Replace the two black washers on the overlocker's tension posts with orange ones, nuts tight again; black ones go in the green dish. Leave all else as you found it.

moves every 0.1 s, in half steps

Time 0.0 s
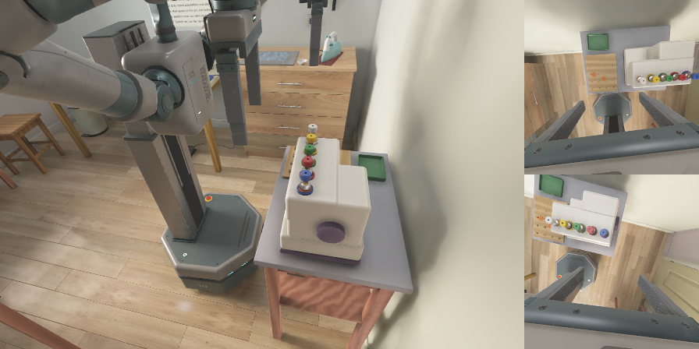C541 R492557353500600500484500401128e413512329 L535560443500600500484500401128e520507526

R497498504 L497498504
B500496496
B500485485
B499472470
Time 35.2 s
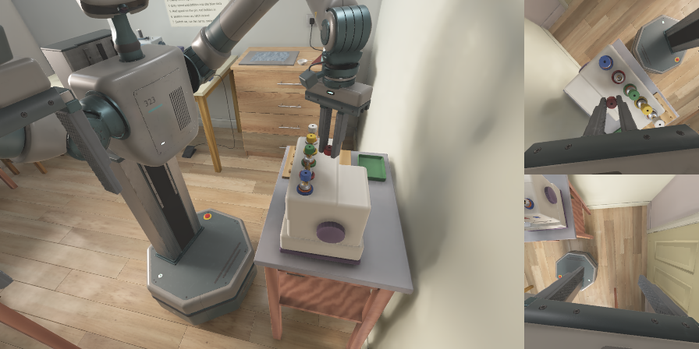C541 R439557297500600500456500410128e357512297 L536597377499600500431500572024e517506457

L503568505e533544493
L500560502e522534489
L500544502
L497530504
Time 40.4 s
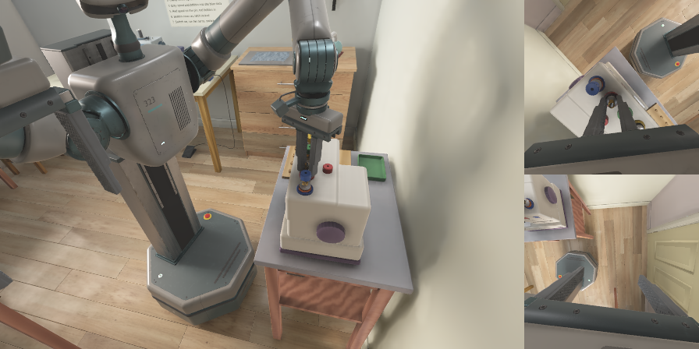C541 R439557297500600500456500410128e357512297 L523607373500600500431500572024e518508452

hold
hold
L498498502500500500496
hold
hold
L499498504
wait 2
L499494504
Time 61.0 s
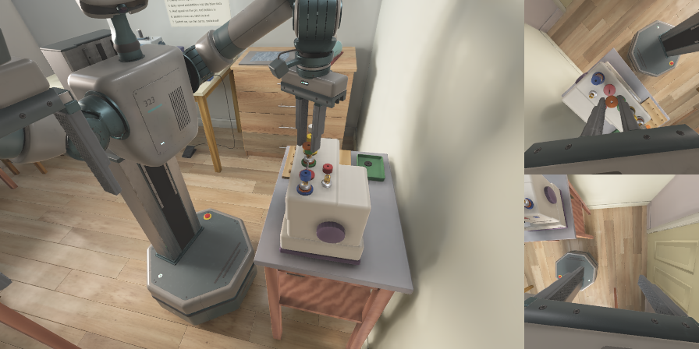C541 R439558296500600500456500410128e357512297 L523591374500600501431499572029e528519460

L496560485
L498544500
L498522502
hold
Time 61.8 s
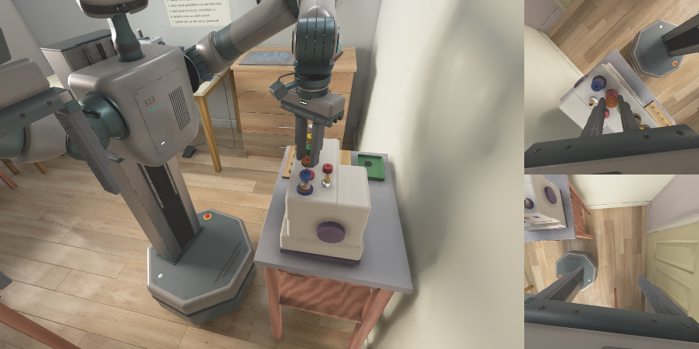C541 R439557297500600500456500410128e357512297 L523598373500600500431500573029e530523457

hold
L499498504
L499498506
hold
hold
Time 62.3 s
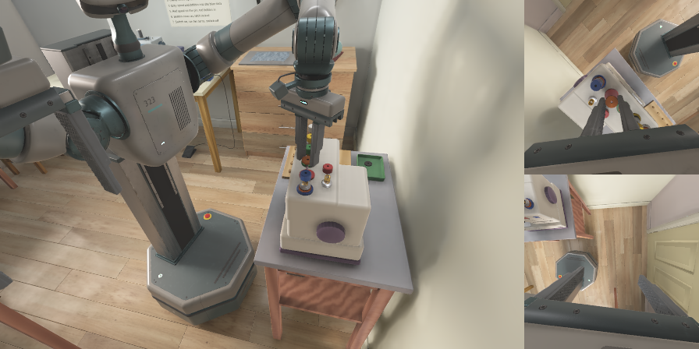C541 R439557297500600500456500410128e357512297 L523598373500600500431500573029e530523458

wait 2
L498502502
L498506502
L498510502
L498510502
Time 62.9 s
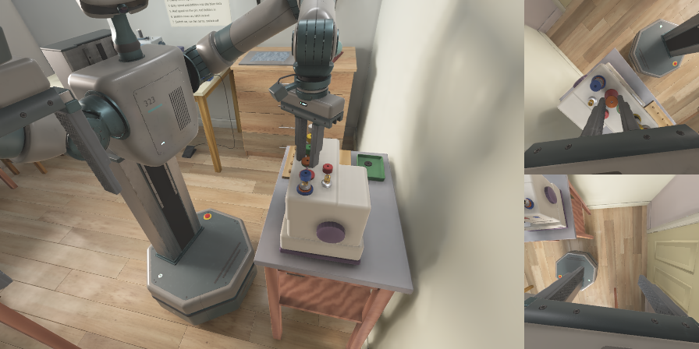C541 R439557297500600500456500410128e357512297 L522599373500600500431500573029e530523457

L500508502
hold
hold
hold
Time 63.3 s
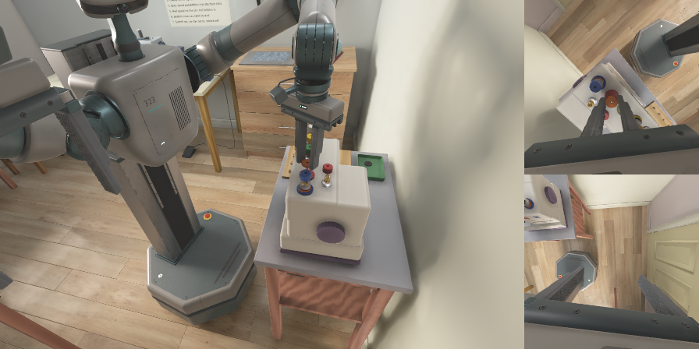C541 R439557297500600500456500410128e357512297 L523601373500600500431500573029e530524457

L498516502
L498534502
L497540504
L499534504
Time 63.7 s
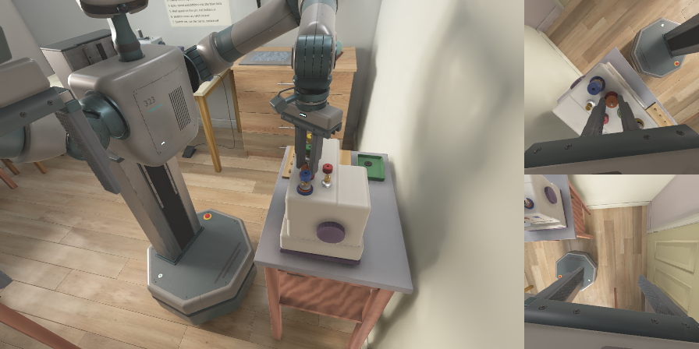C541 R439557297500600500456500410128e357512297 L522606373500600501431500573029e531526457

L500522502
L500512502498500500510
L497506504
hold
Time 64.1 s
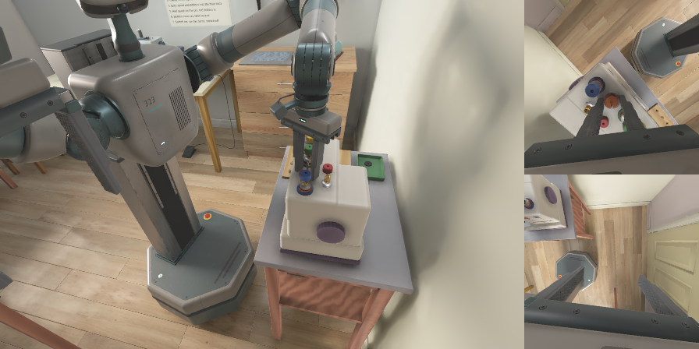C541 R439557297500600500456500410128e357512297 L522609373500600500431500573039e532528457

hold
L500498502
L500490502
L500478502
L500462502
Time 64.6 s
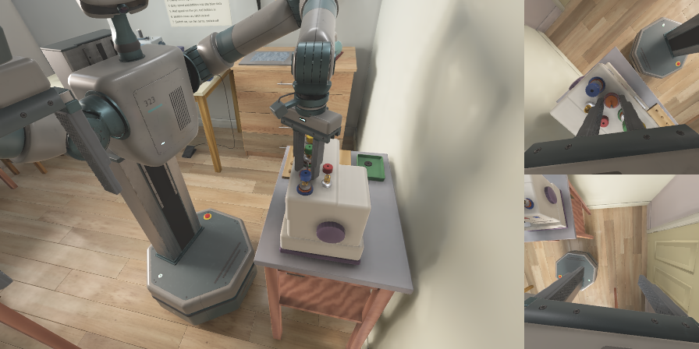C541 R439557297500600500456500410128e357512297 L522607373500600500431500573039e532527457

L499448504
L499440504
L500440502500500500495
L509448495
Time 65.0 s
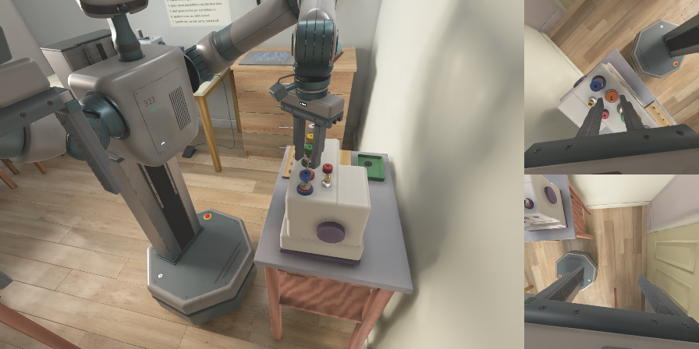C541 R439557297500600500456500410128e357512297 L523598373500600500431500573039e530523458

L521458483
L537474471
L548490463
L550508465
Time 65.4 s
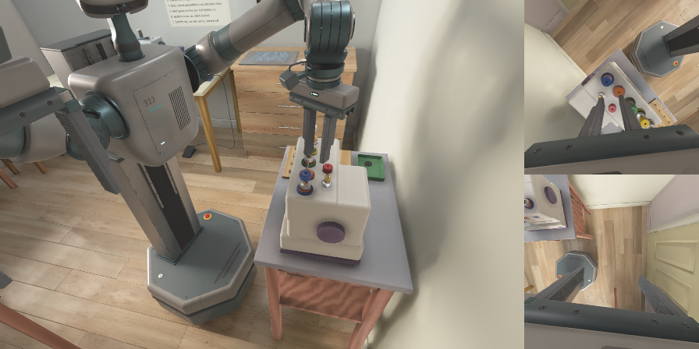C541 R439557297500600500456500410128e357512297 L528593368500600500431500573034e528523454

L539522472
L525534484
L509542493
L502538500
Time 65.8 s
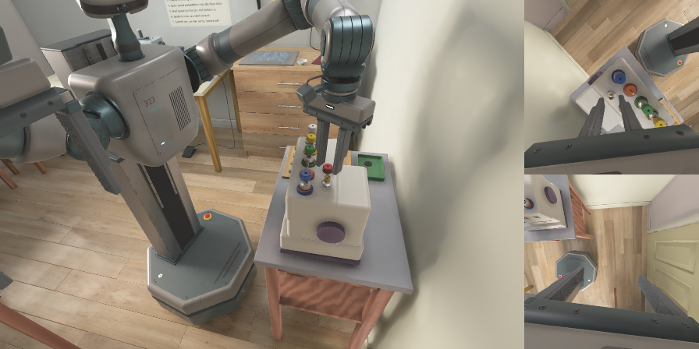C541 R439557297500600500456500410128e357512297 L534598364500600500431500573034e529528449

L499528504
L499516504
hold
hold
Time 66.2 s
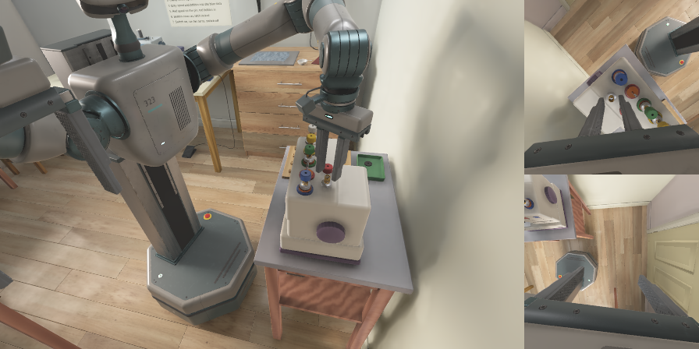C541 R439557297500600500456500410128e357512297 L534602364500600500431500573034e530529449

hold
L498514502
L498530502
L500538502
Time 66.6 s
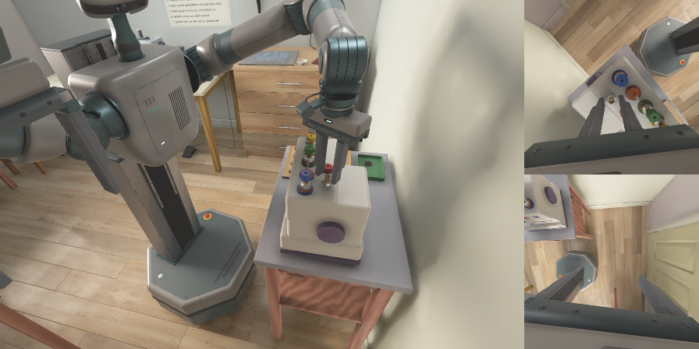C541 R439557297500600500456500410128e357512297 L533606364500600500431500573034e530530449

L499532504
L499524504
L497516504
hold
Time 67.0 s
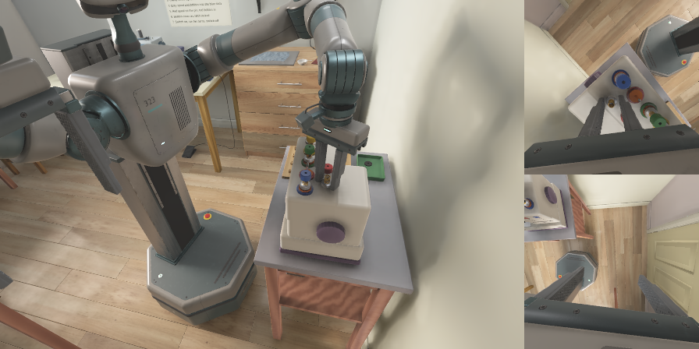C541 R439557297500600500456500410128e357512297 L534610364500600500431500573034e531533449

hold
hold
L500498502500500500487
hold
hold
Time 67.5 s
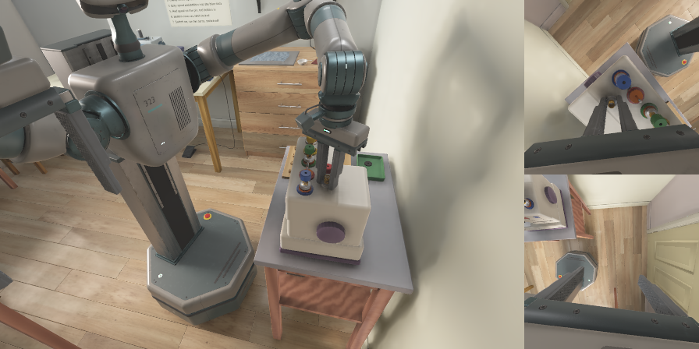C541 R439557297500600500456500410128e357512297 L534610364500600500431500573024e531533449

hold
hold
L499498504500500500496
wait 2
L499488504
L497476504
L498456502
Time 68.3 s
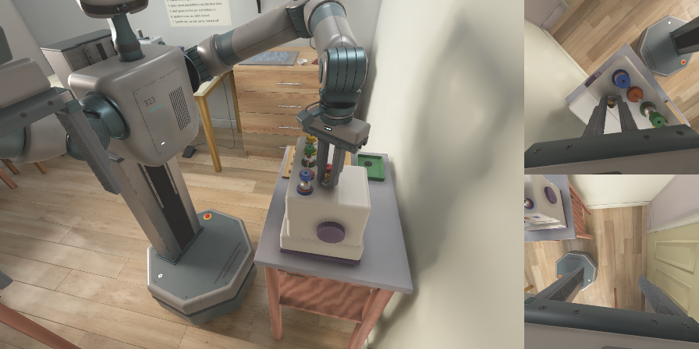C541 R439557297500600500456500410128e357512297 L534608364500600500431500573024e531532449

L498442502
L497434504
L497434504
L488442512
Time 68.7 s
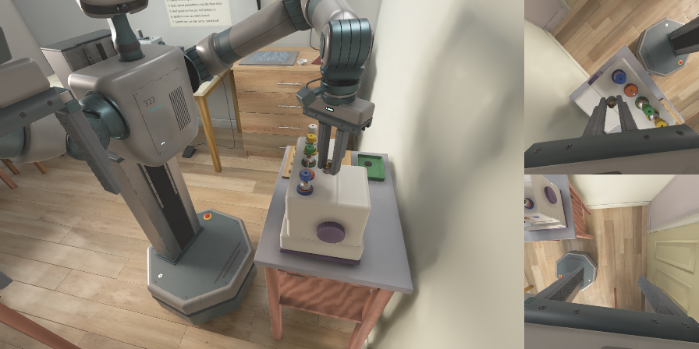C541 R439557297500600500456500410128e357512297 L533597364500600500431500573024e529528449

L477456521
L462472537
L451488545
L451506545
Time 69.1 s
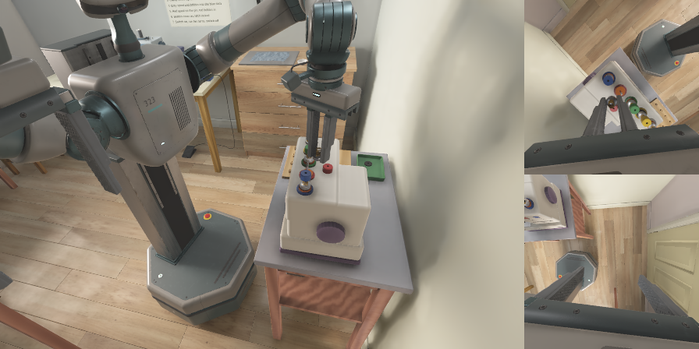C541 R439557297500600500456500410128e357512297 L527593370500600500431500573024e529523454

L460520536
L474530522
L488532510
L495526503
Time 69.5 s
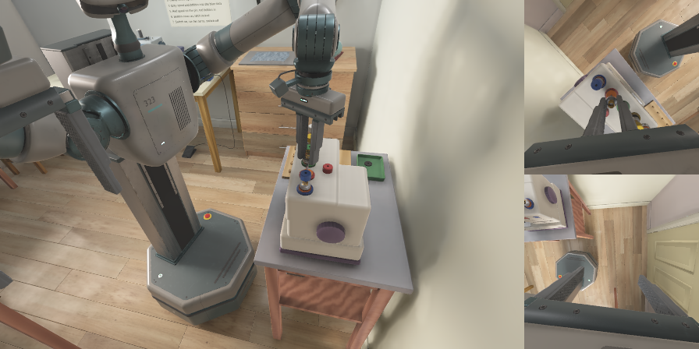C541 R439557297500600500456500410128e357512297 L523598373500600500431500573024e530523458

L500518502
L499510504
L499506504
hold
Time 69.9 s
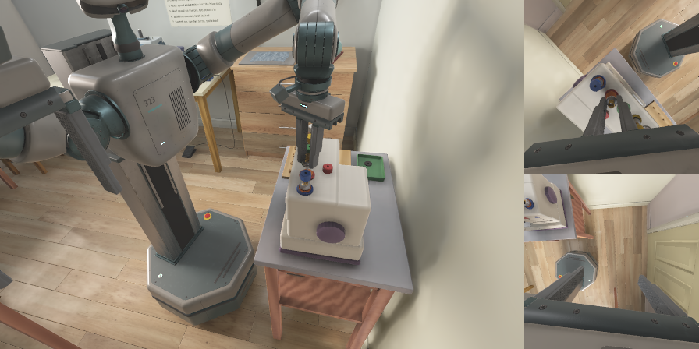C541 R439557297500600500456500410128e357512297 L523600373500600500431500573024e531525458

hold
hold
hold
L497514504e501504494
L497530504e503510494
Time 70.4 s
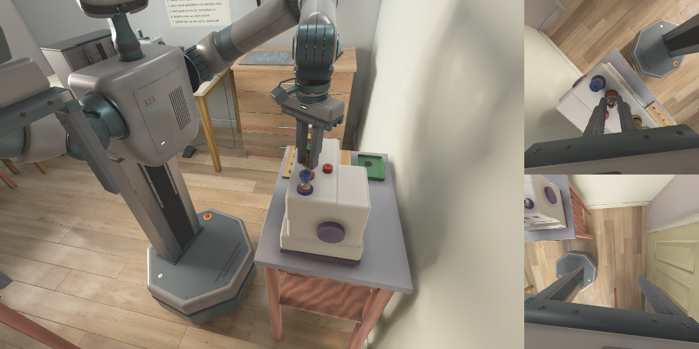C541 R439557297500600500456500410128e357512297 L523602373500600500431500573024e531525458

L499534504
L500526502
L500516502
L498512502500500500510
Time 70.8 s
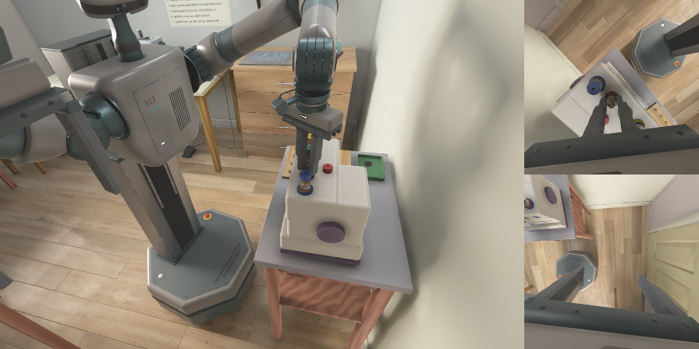C541 R439557297500600500456500410128e357512297 L523607373500600500431500573024e531526457

hold
hold
hold
L499496504
L499490504
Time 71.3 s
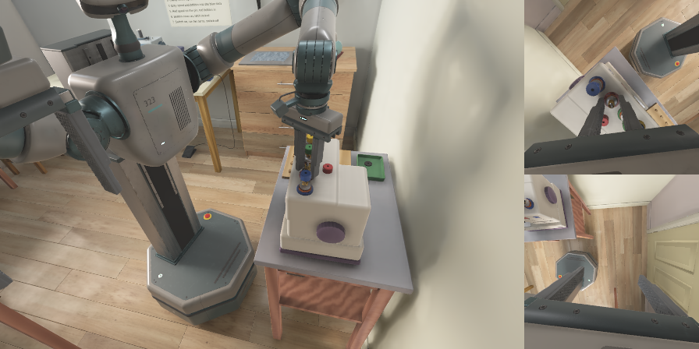C541 R439557297500600500456500410128e357512297 L523607373500600500431499573034e531527457

L499480504
L499466504
L500454502
L498448502
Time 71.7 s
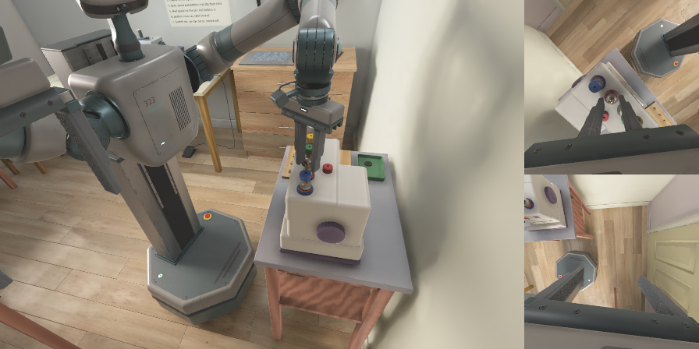C541 R439557297500600500456500410128e357512297 L523601373500600500431500573034e531525457

L500446502500500500497
L513452506
L527460510
L548474515
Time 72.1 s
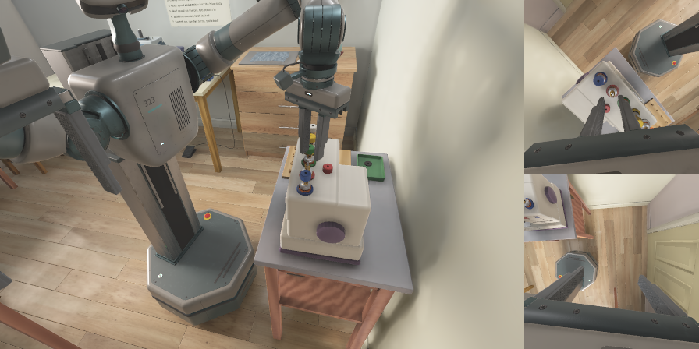C541 R439557297500600500456500410128e357512297 L526594374500600500431499573031e529522458

L562488520
L562508520
L550524516
L529542510
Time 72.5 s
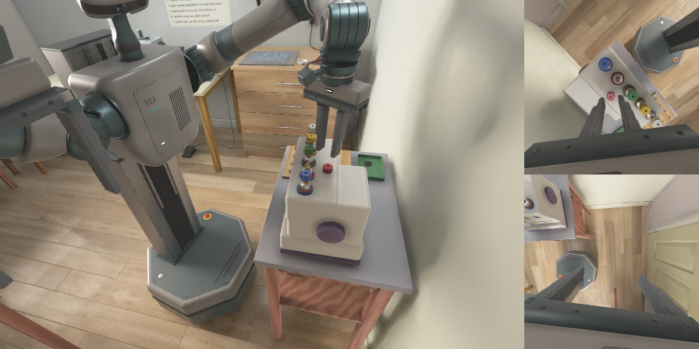C541 R439557297500600500456500410128e357512297 L536596376499600500431499573031e531524461

L513550506
L501546504
L499536504
L499520504
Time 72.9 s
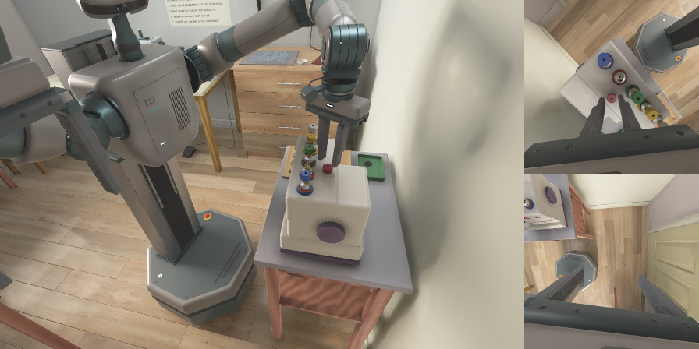C541 R439557297500600500456500410128e357512297 L537603377500600501431499573031e533528461

hold
hold
hold
L498516502
L497530504
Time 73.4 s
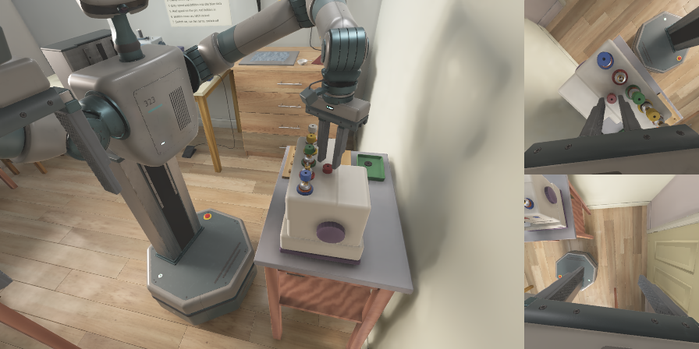C541 R439557297500600500456500410128e357512297 L537605377500600500431500573031e534529461

L497536504
L499526504
L500514502
hold
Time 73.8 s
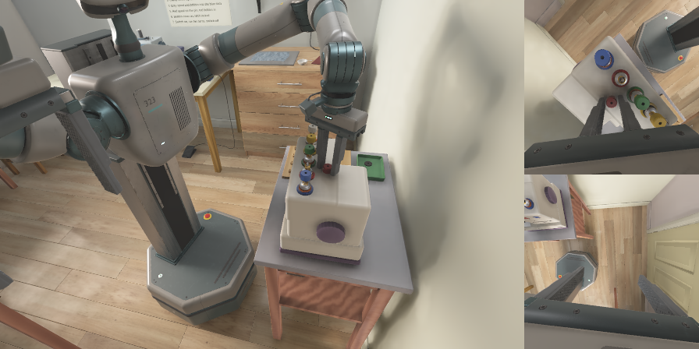C541 R439557297500600500456500410128e357512297 L537610377500600501431499573031e535532461

hold
L498498502498500500488
hold
L499498504
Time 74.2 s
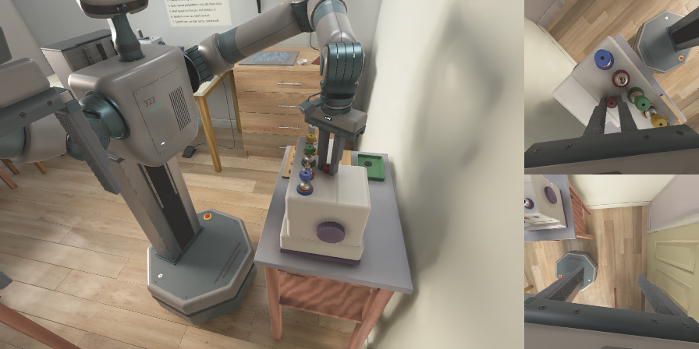C541 R439557297500600500456500410128e357512297 L536610377500600500431500573024e535532461

hold
L499498504500500500495
hold
hold
L498488502
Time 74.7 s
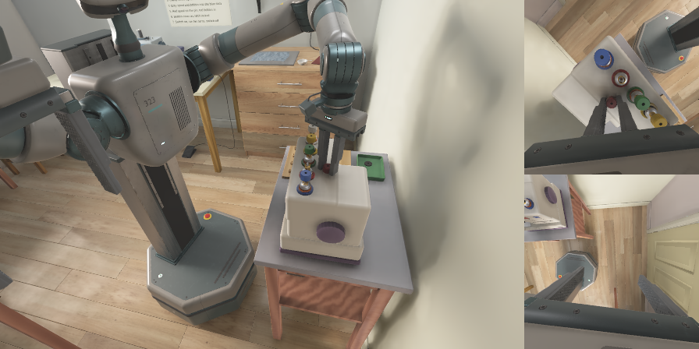C541 R439557297500600500456500410128e357512297 L537610377500600500431500573024e535532462

L498474502
L500456502
L499442504
L499434504
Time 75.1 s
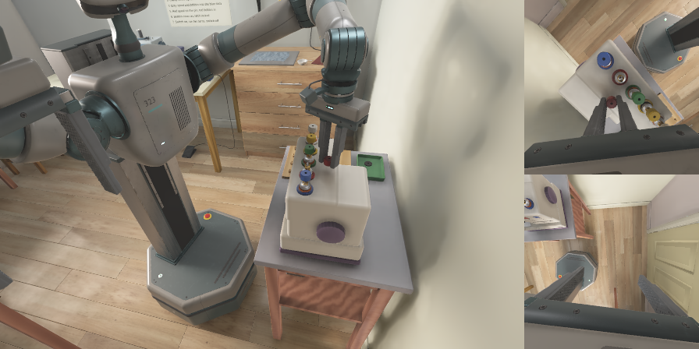C541 R439557297500600500456500410128e357512297 L537603377500600500431500573024e534529462

L495434503
L486444498
L470456495
L449474490
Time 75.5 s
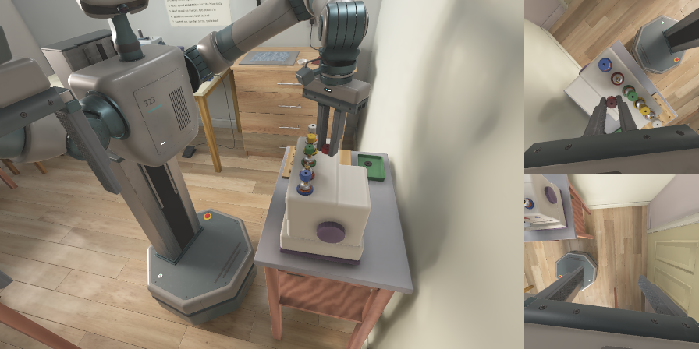C541 R439557297500600500456500410128e357512297 L535594376500600500431500573024e532524462

L435488486
L437506486
L449520490
L470528495
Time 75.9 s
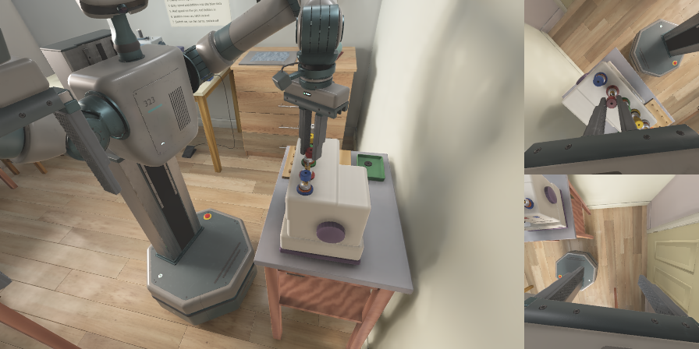C541 R439557296500600500456500410128e357512297 L524595373500600500431500573024e529522459

L486530502
L495526503
L497518504
L500512502
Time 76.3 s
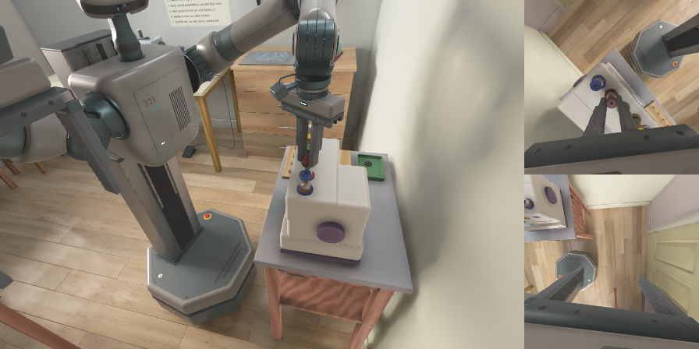C541 R439557297500600500456500410128e357512297 L523600373500600500431500573024e530524458

L500506502
hold
hold
L500502502500546500500
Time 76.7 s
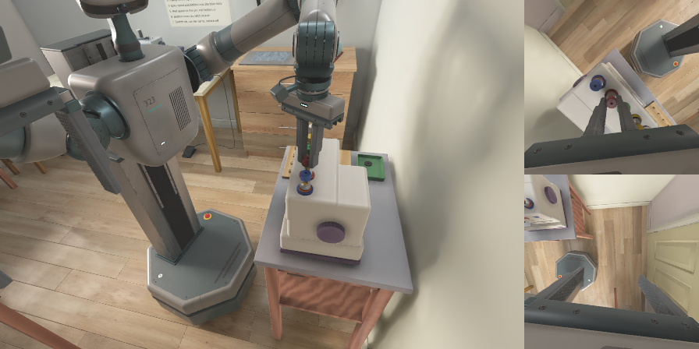C541 R439557297500600500456500410128e357512297 L523600373500600500432500574024e530524458

L498502502500592500500
L498502502500626500500e517534496
L498502502500636500500
L498502502500638500500
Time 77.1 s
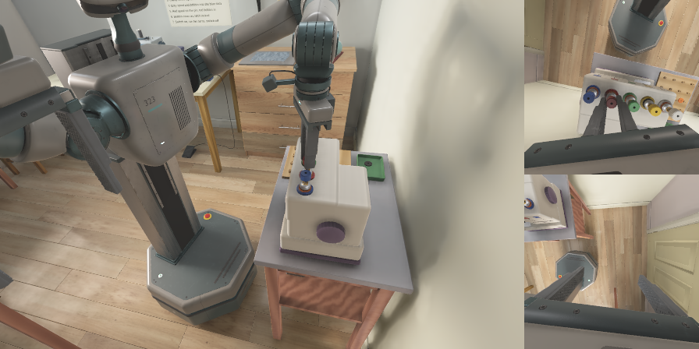C541 R439557297500600500456500410128e357512297 L523600373500600500498500600024e533529458

L500502502500638500500
L500502502500638500500
L500502502500638500500
L498502502500638500500
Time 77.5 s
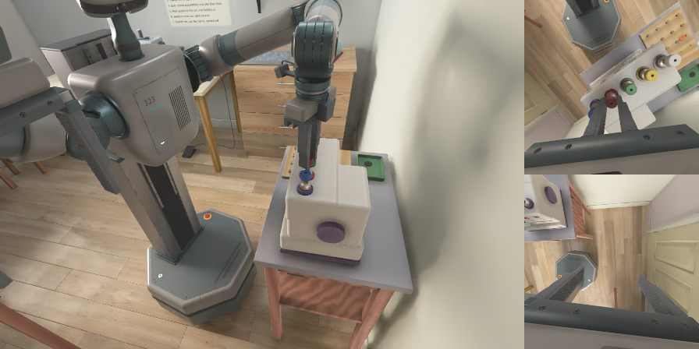C541 R439557297500600500456500410128e357512297 L523600373500600500572500569024e535535457

L498502502500638500500
L498502502500638500500
L498502502500638500500
L498502502500638500500e507528495
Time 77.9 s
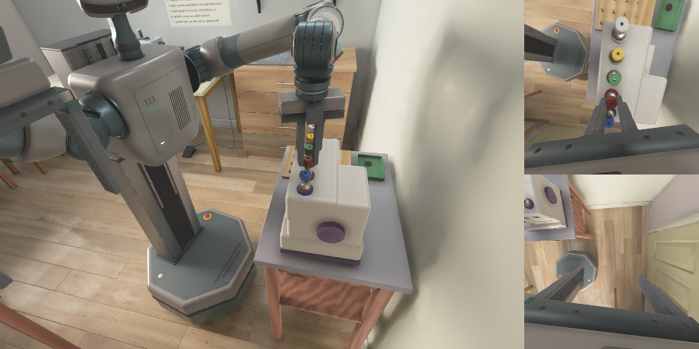C541 R439557297500600500456500410128e357512297 L523600373500600500600500494024e537541457

L498502502500638500500
L498502502500640500500
L498502502500640500500
L498502502500640500500
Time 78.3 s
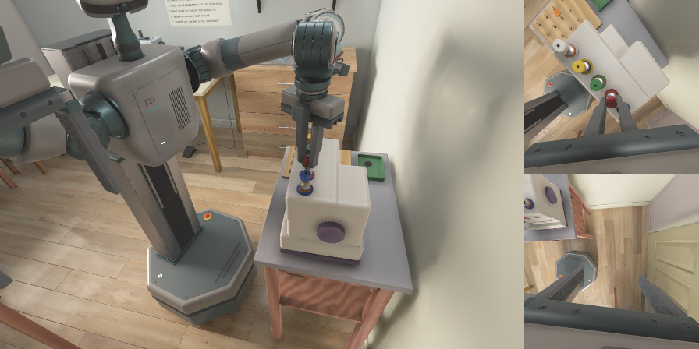C541 R439557297500600500456500410128e357512297 L523600373500600500562500422024e538545456

L498502502500638500500
L498500502500638500500
L498500502500638500500
L498500502500638500500
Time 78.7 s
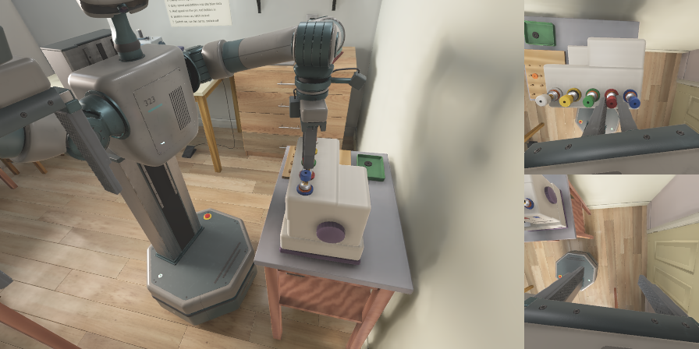C541 R439557297500600500456500410128e357512297 L523600373500600500484500401024e539550455

L498502502500638500500e501518492
L498500502500638500500
L498500502500638500500
L498500502500640500500
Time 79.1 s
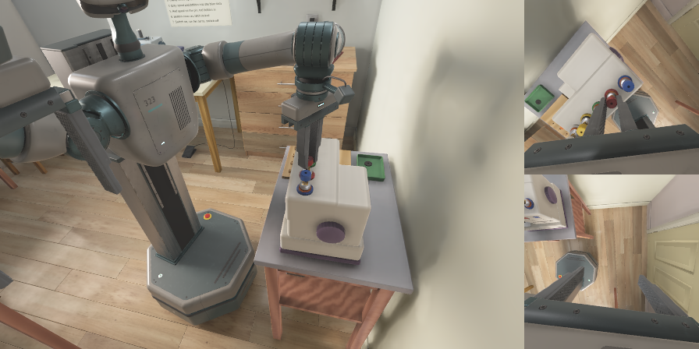C541 R439557297500600500456500410128e357512297 L523600373500600500417500445024e539553454

L498500502500632500500
L498496502500592500500e499506494
L498494502500548500500e498486502
hold
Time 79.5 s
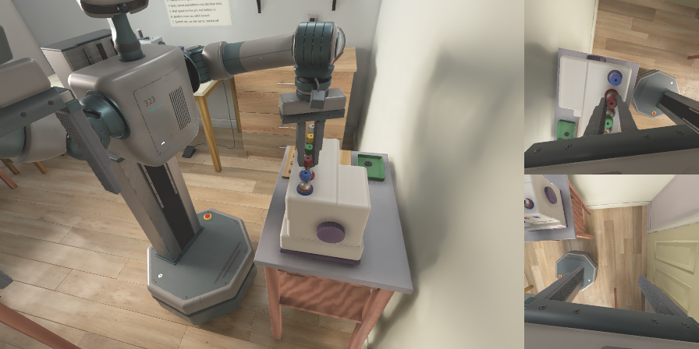C541 R439557297500600500456500410128e357512297 L523600373500600500400500492024e540554454

hold
hold
hold
L497498504
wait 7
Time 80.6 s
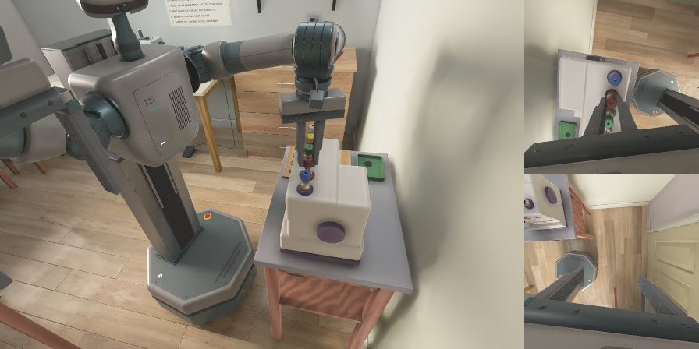C541 R439557297500600500456500410128e357512297 L523600373500600500400500493024e540553454

L498496502500458500510e495468507
L498494502500414500508
L499494504500382500500e491456505
L499496504500374500500
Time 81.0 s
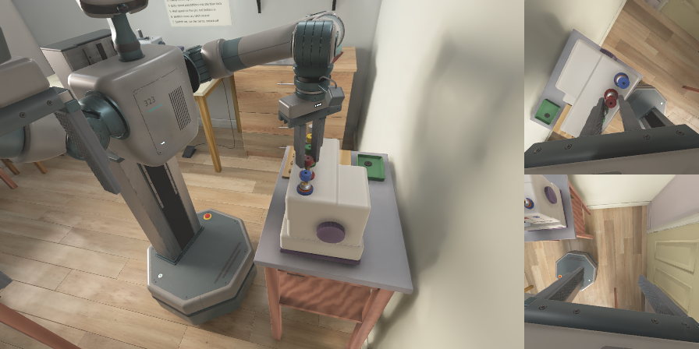C541 R439557297500600500456500410128e357512297 L522600373500600500416500446032e539547455

L501498504500372500500
L500498502500372500500
L500498502500370500500
L498498502500372500500e493474503
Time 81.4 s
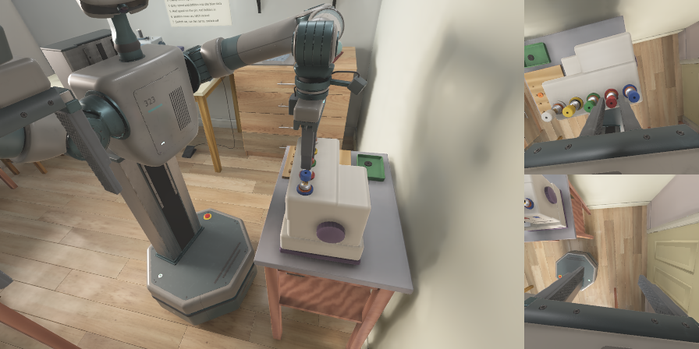C541 R439557297500600500456500410128e357512297 L523600373500600501478501402032e538543456

L499498504498372500500
L499500504498372500500
L499500504500372500500
L499500504500372500500
